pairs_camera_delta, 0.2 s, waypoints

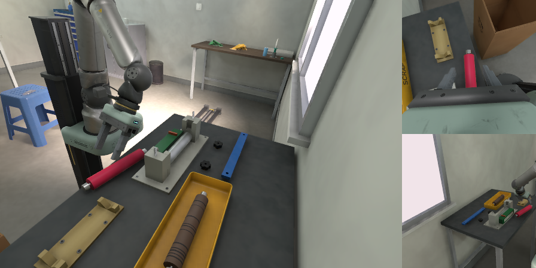R -264 46 575, -40 92 1, -83 -37 43, 64. Camera 1270, 10 -84 -53

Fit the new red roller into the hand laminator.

position x=+5 y=+24 z=+33 rotation rx=+0.0 ry=-0.1 rz=+0.1 grip=-12
